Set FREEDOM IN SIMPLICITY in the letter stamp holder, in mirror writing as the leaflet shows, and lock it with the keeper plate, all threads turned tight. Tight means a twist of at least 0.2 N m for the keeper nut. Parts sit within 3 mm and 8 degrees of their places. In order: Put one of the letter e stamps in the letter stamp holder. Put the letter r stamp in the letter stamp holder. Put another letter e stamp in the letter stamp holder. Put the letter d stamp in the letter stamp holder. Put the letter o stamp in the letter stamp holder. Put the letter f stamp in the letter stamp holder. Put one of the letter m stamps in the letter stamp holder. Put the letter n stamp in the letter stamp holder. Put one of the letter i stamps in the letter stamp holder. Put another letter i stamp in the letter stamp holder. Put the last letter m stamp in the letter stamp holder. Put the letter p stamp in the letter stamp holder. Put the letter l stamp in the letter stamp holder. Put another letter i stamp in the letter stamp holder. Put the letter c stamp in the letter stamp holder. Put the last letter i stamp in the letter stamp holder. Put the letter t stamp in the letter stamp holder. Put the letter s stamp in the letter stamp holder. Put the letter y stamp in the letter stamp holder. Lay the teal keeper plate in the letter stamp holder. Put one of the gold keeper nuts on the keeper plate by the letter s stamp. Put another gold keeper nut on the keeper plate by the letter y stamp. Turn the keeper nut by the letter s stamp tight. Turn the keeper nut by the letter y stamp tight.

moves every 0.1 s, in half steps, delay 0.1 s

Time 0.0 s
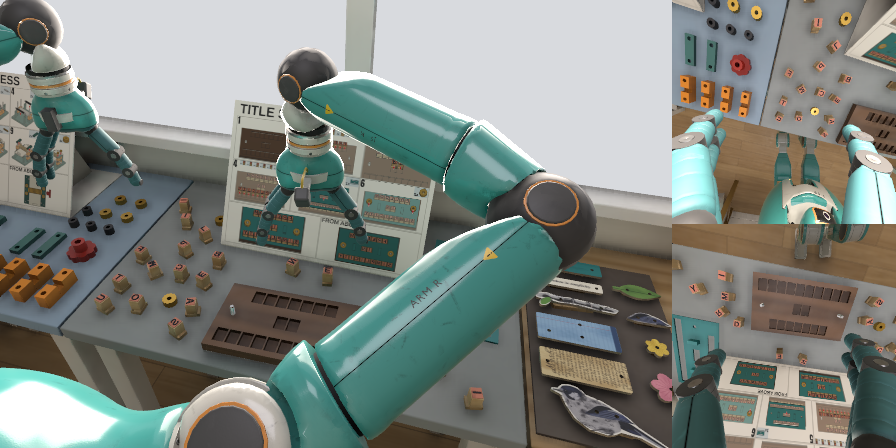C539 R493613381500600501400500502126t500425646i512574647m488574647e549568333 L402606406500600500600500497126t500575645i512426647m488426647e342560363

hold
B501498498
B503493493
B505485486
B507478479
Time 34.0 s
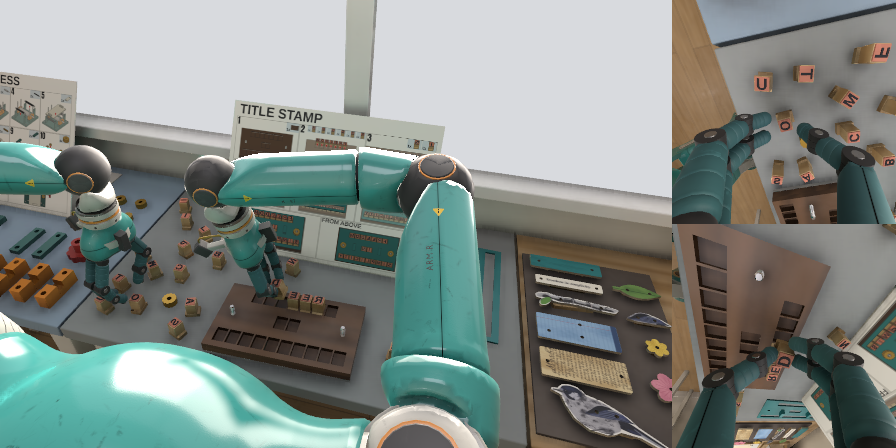C539 R474649387527596512487491599012t500485645i512513646m488515647e532585368 L412650388500600500547500588027t500523645i512478646m488478647e344578360

Rt500501500i500501501
hold
R502500501500498500500t500501500
R503504499502494501500
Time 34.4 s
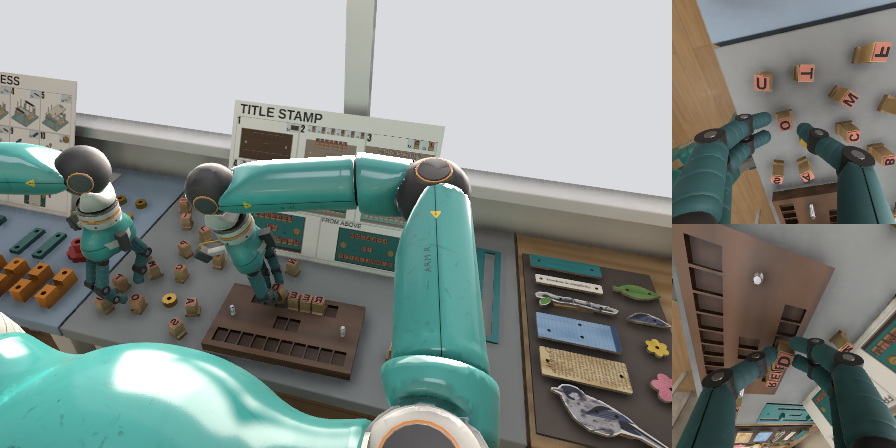C539 R474649387526596512486491599013t500484646i512514646m488515647e533585368 L412650388500600500547500588027t500523645i512478646m488478647e344578360

R503508499502490501500m500499500
R503510499502492501500
R500508500t500501500
R495504497
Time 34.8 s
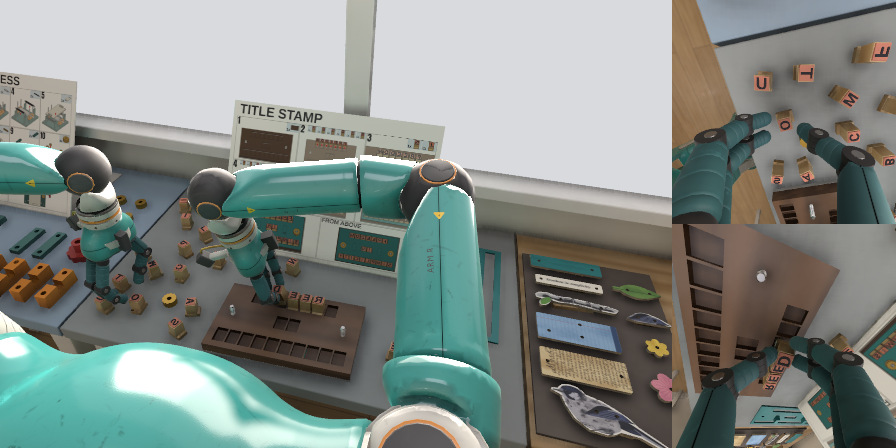C539 R474651387525596515481490598013t500485646i512514647m488515647e534586368 L412650388500600500547500588027t500523645i512478646m488478647e344578360

R494502495499500502500
R501502498494500513500
R507504503488500525500t500500499
R513506506484500534500
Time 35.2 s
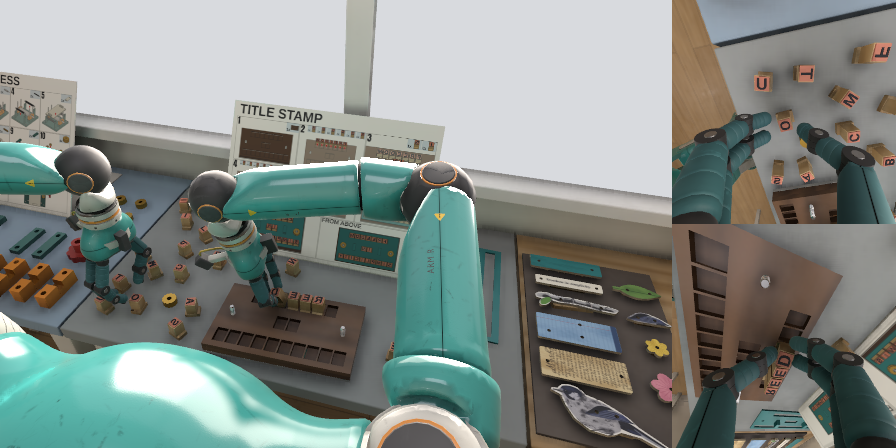C539 R474652386521597513482491598013t500484646i512514647m488515647e536587368 L412650388500600500547500588027t500523645i512478646m488478647e344578360

R514508507484500534500
R511508505490500522500t500501500m500499500
Rt500500501i500501500m500501500
Rt500498501i500503500m500503500
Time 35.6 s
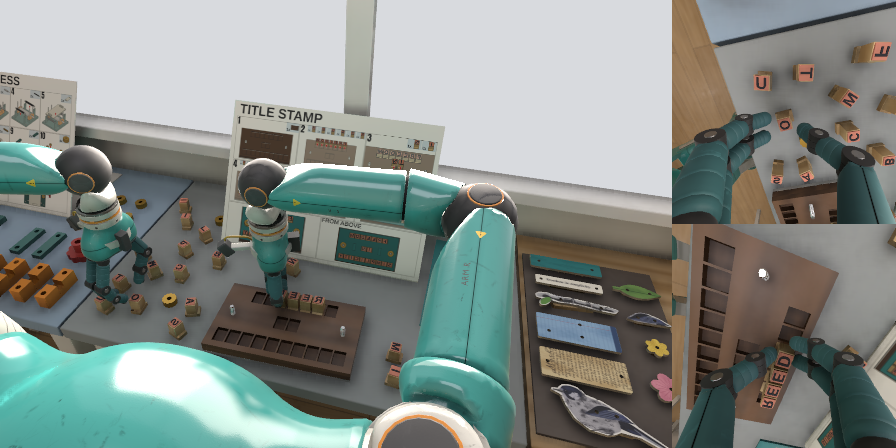C539 R476653388500600503483497598014t500484645i512514647m488515647e548593365 L412650388500600500547500588027t500523645i512478646m488478647e344578360

Rt500496500i500504500m500504500
hold
hold
Rm500500499
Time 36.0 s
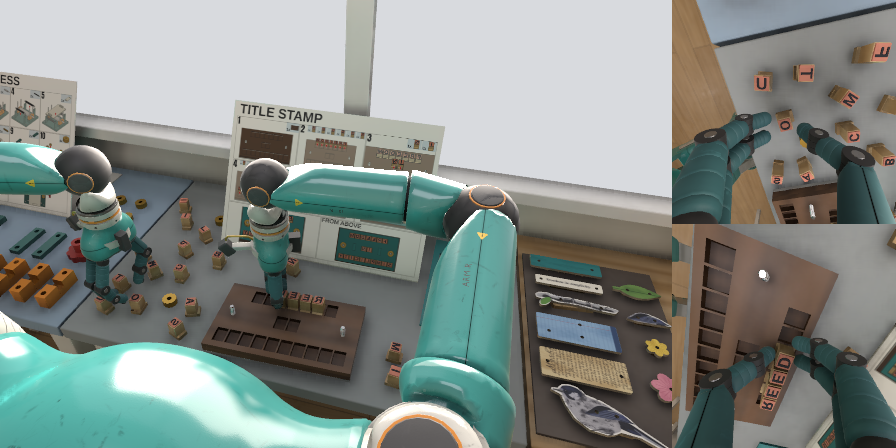C539 R476653388499600502483497598021t500481646i512518647m488519647e548593365 L412650388500600500547500588027t500523645i512478646m488478647e344578360

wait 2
R506472496500510500500t500497500i500504500m500503500 L502512501500504500500
R519448489500524500500 L504524502500508500500
R551454471499540502500e553464472 L503528499
R586472455499554502500 L501528498m500501500
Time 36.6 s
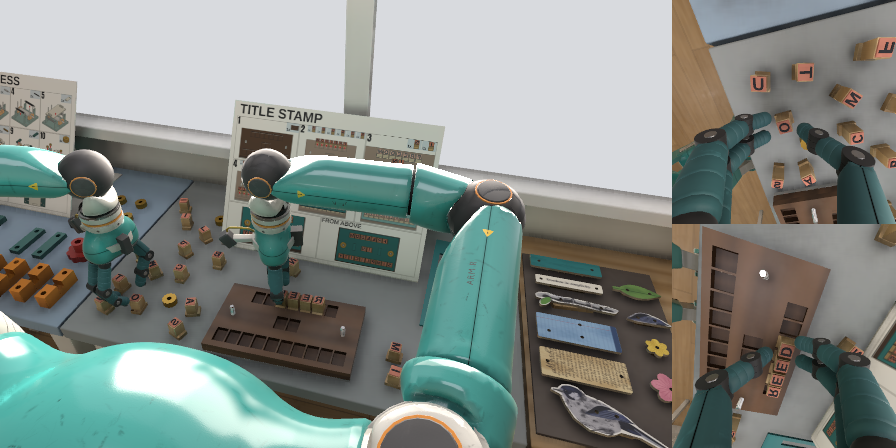C539 R478647387499600503492497600025t500478646i512521647m488521646e550590364 L413653388500600500550500587027t500523645i512478646m488478647e344578361

R605484446497556501500 L501522498t500496499i500502500m500504499
R610490442497550501500 L500516500t500497500m500504500
R611496440498548499500 L499508502t500495500i500504500m500505500
R611498440498546499500e592488404 Li500504500m500504500
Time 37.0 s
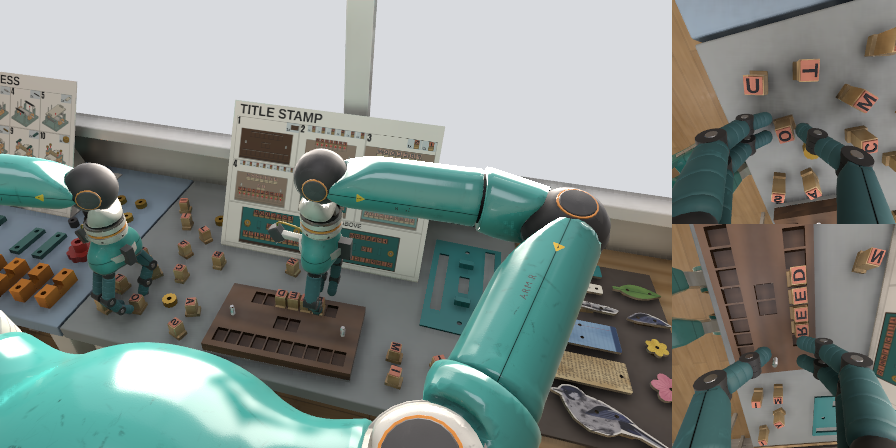C539 R499643376499600502531498595027t500477646i512522647m488522647e571586351 L413658388500600500550500586023t500521645i512479646m488480646e345579362

R610502442498544499500e587488393 L500500500t500496500i500504500
R610504442497544501500e577492381 Lt500496499m500503499
R608506441496544500500e568492371 L500502500500502500500t500488496i500508498m500510497
R608508441496546498500e554488364 Lt500499500i500501500m500501500
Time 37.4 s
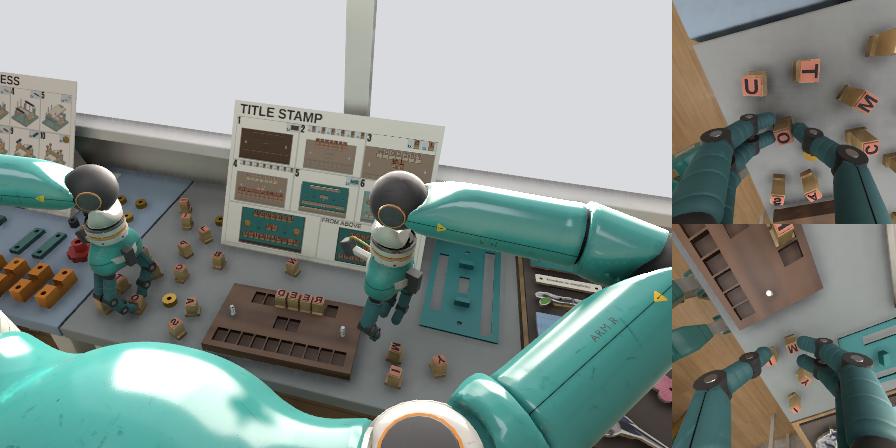C539 R523643363499600502561499579027t500477646i512522647m488522647e591584327 L413658388500600500550500586015t500516645i512483646m488484646e345579363

R607512443498548499500 Lt500496499i500503499m500504499
R604516445498552499500 Lt500493497i500504498m500508497
R584524454498554499500 L500500500t500493497i500503498m500507497
R559526469499550497500 Lt500495498i500502499m500506498
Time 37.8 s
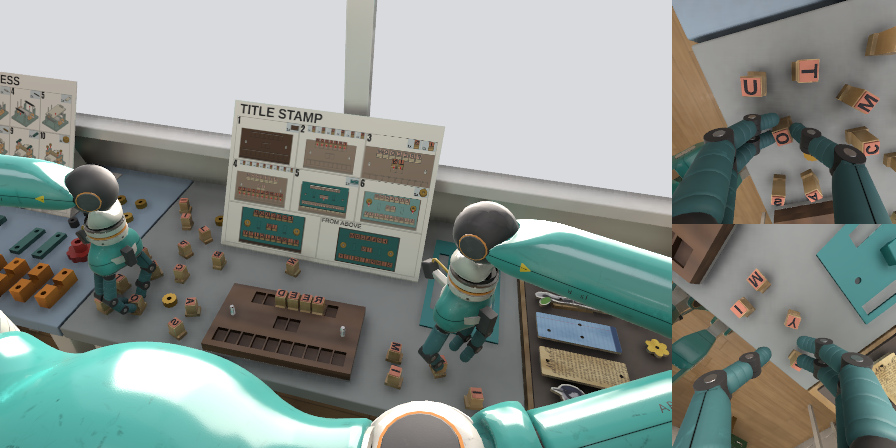C539 R549646349499600501589500546027t500477646i512522647m488522647e600581291 L413658388500600500551500586009t500513644i512489644m488485646e345579363

R531516486499530497500 Lt500497499i500499501
R511506496498510499500
R502502501500502500500
R500500500 Lt500497499
